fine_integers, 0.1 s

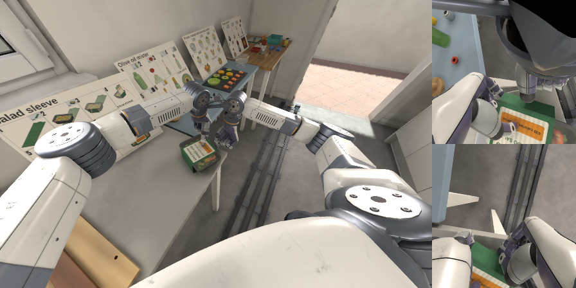R 498 -194 807, -16 73 -67, 14 -65 -75, 0, tips 21 44 80, 17 49 125, 6 44 74, -10 40 66, -22 39 59. L 532 -154 835, -38 23 -89, -76 47 45, 33, tips 15 -14 125, 15 -80 126, 7 -43 74, -10 -40 66, -21 -39 59. Base. Camera 121 -30 1305, 60 -26 -76, -40 -92 0
49849,-19431,80681,-22889,-2491,1112,0,2145,4380,8032,1690,4944,12505,605,4352,7425,-1004,4030,6615,-2200,3893,5939,53178,-15374,83500,13998,-24907,-5871,3269,1542,-1391,12491,1498,-7983,12564,652,-4338,7395,-956,-4032,6601,-2149,-3882,5934,0,0,0

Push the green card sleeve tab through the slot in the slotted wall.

49772,-19045,80520,-22683,-2469,1134,0,2147,4389,8026,1654,4902,12476,612,4361,7465,-1008,4048,6646,-2193,3895,5930,53015,-15441,82970,13989,-24980,-5751,1737,1741,-1893,12391,1590,-7853,12577,653,-4340,7406,-957,-4032,6611,-2147,-3884,5941,0,0,-4
